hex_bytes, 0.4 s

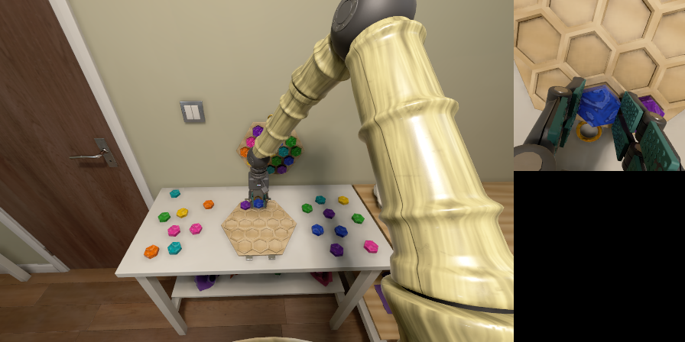R 7 616 615, 0 100 1, -100 0 -3, 43. Base. Head -13 36. Camera 661, 0 59 81, 100 0 0

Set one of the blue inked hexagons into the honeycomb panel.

7F87FC87B800800800AEC800800800800800
